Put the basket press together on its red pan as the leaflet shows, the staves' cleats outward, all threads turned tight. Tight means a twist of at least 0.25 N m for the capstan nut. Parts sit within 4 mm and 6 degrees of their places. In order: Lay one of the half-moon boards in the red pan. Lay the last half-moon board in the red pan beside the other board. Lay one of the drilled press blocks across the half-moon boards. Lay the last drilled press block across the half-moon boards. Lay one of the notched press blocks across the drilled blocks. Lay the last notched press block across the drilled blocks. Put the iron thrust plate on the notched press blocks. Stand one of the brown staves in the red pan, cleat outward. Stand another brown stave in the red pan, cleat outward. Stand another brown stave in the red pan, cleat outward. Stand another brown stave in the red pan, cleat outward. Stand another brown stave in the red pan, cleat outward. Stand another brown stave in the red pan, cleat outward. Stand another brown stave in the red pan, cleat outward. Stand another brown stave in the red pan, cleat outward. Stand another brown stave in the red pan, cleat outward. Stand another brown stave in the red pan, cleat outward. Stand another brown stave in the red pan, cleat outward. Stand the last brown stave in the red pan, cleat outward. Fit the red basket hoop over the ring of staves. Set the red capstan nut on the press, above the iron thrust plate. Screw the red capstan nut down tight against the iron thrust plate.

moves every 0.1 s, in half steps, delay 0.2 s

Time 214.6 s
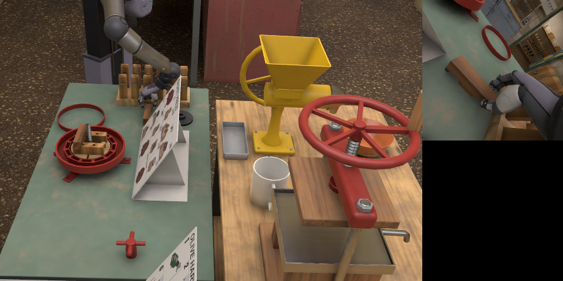C537 R449798696500600500400500500021t513523604i519557605m505556605r492534549e420705686

R473372492499584499500e400464494
R464388479499612501500r500501499e388478502
R461410460500628503500
R459426443500636503500
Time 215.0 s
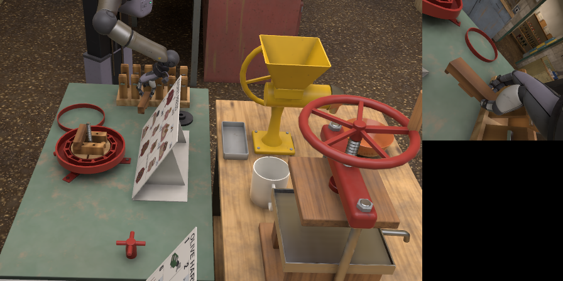C537 R447779695501600499404501530021t513523604i520556605m505556605r492535548e404698685

R459436429501638501500
R458440419500638500500
R459444413500638500500
R459448408500638503500
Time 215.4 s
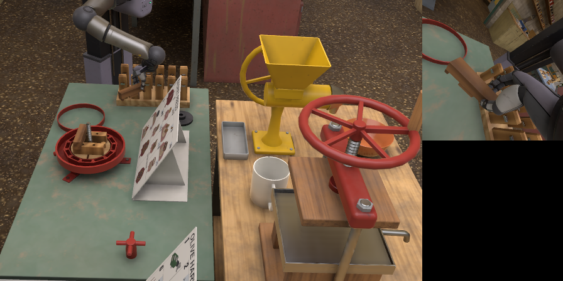C537 R440766685500600499452500588021t513523604i520556605m505556605r492536547e387699688

R460450406501638501500
R460452406501640501500
R460456406501640501500
R462460410501638501500
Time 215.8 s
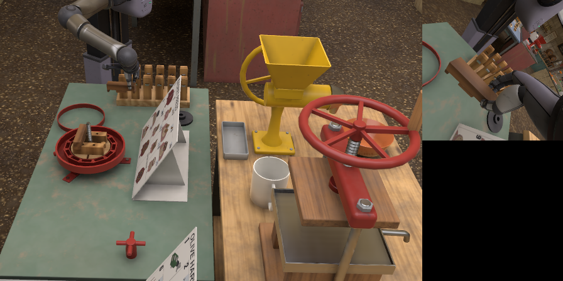C537 R434759672499600500519500598021t513523604i520556605m505556605r492536547e377701693

R464466413501638501500e443512541
R467472419501638501500e444510546
R469478425501638501500
R472484431500640500500
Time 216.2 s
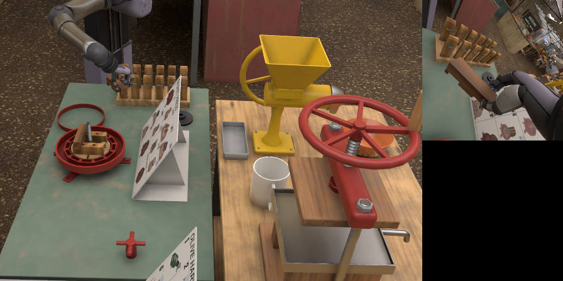C537 R427752655499600502588500547021t513523604i520556605m505556605r492536547e364704701

R475492437500640500500
R476496441500640500500t501518494
R478500447500636500500
R484506453499634499500e488474511
